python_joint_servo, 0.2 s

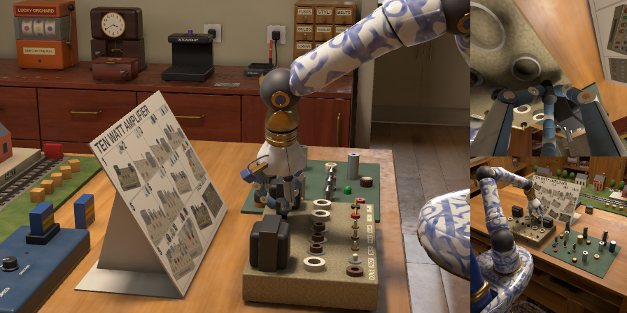R joints -61 42 -52 101 18 56 69, 495 113 90, 2 -30 -95, 43 -86 28, 17, tips 0 -15 145, 14 9 146, -15 9 146. Torso joints 507. Base. Camera 341 1435 594, 17 -94 -30, -98 -18 0
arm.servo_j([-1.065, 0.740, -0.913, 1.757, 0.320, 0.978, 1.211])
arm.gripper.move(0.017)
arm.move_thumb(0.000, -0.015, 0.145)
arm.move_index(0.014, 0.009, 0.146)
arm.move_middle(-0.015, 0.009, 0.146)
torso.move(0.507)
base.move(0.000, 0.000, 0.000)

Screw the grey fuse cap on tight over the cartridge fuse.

arm.servo_j([-1.123, 0.800, -1.015, 1.761, 0.418, 0.999, 1.570])
arm.gripper.move(0.004)
arm.move_index(0.013, 0.008, 0.145)
arm.move_middle(-0.014, 0.008, 0.145)
